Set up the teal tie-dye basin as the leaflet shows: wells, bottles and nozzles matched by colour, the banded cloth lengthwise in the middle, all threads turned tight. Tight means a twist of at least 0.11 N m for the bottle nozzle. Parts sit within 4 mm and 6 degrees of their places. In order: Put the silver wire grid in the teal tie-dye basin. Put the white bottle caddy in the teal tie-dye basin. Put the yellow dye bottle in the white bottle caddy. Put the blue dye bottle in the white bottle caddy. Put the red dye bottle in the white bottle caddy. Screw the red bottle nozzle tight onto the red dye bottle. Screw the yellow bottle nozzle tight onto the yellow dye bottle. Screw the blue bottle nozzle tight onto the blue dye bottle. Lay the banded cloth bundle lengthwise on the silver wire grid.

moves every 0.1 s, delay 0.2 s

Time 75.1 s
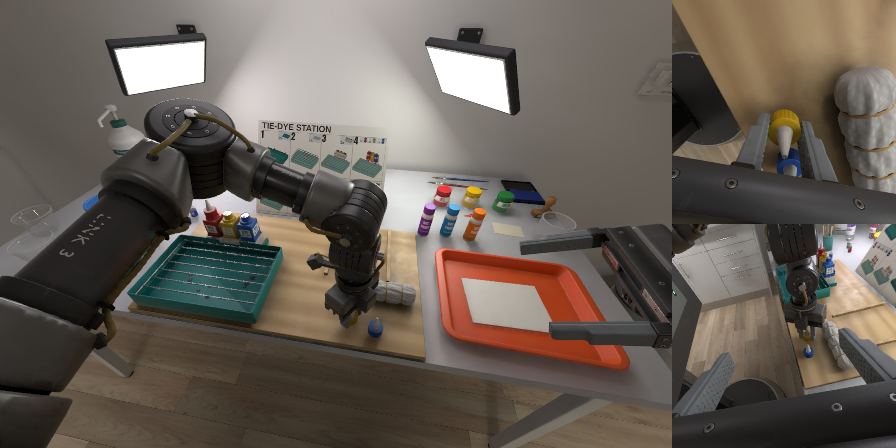C541 R560566300412542522522497597110e658569243 L507633326501600500566499575030e452538331

L475479523508476492500
L469480528511471490500e453486499
L467482531513469488500
L466483532513468486500
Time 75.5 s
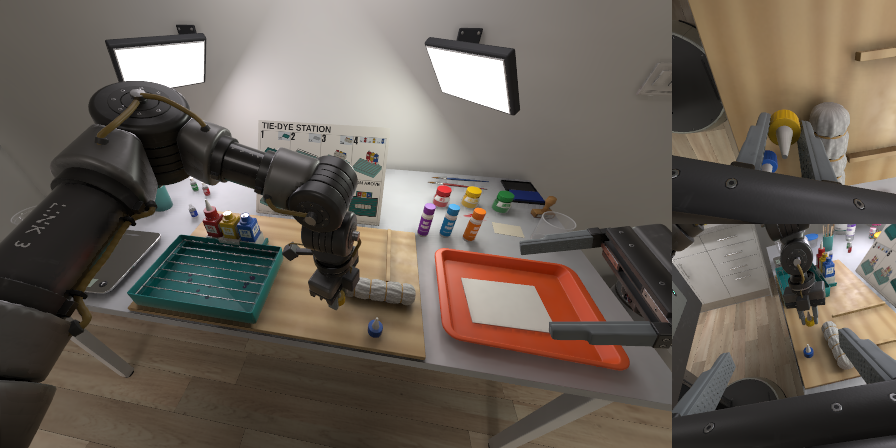C541 R560566300412542522522497597110e658569242 L499624333508599511543487590030e440533332

L464483533513468485500
L461483535510467486500
L459483534506466487500
L457483535502465488500e463494487
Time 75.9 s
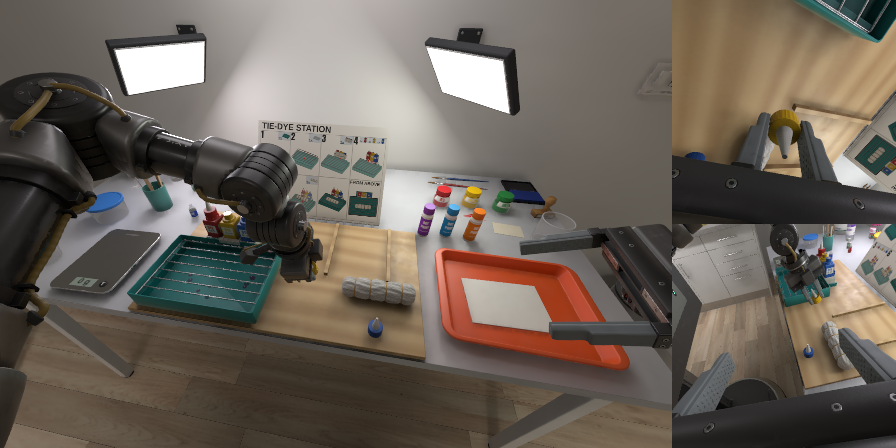C541 R560566300412542522522497597110e658569243 L485617346516593533498467594030e418531329

L457483534499466489500
L457483533494465490500
L457485530490466491500e481494490
L458486528486466493500e494484492
